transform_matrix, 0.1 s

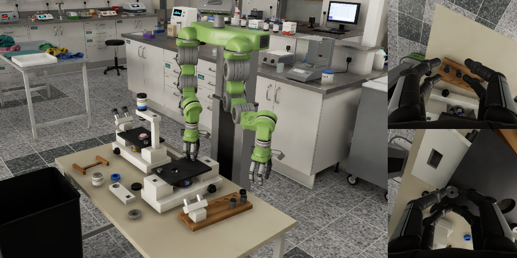R 382 232 153, 0 0 -100, 83 56 0, 16, tips 18 -16 146, 18 16 146, -18 5 145, -18 -5 145. L 312 605 185, 0 0 -100, 94 33 0, 45, tips 19 31 146, 18 -30 147, -18 -31 146, -18 30 147. Base. Camera 1370 1488 976, -57 -72 -39, -79 62 2
right matrix: -0.557 0.830 0.003 0.382 0.830 0.557 -0.004 0.232 -0.005 0.001 -1.000 0.153; gripper: 0.016; thumb: 0.018 -0.016 0.146; index: 0.018 0.016 0.146; middle: -0.018 0.005 0.145; ring: -0.018 -0.005 0.145
left matrix: -0.335 0.942 0.003 0.312 0.942 0.335 -0.005 0.605 -0.005 0.002 -1.000 0.185; gripper: 0.045; thumb: 0.019 0.031 0.146; index: 0.018 -0.030 0.147; middle: -0.018 -0.031 0.146; ring: -0.018 0.030 0.147
base: 0.000 0.000 0.000

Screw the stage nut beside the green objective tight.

right matrix: -0.335 0.942 0.000 0.379 0.942 0.335 -0.001 0.230 -0.001 -0.001 -1.000 0.154; gripper: 0.002; thumb: 0.018 0.014 0.128; index: 0.018 -0.027 0.117; middle: -0.018 -0.034 0.115; ring: -0.018 0.034 0.114
left matrix: -0.335 0.942 0.003 0.312 0.942 0.335 -0.004 0.605 -0.005 0.002 -1.000 0.185; index: 0.018 -0.031 0.147
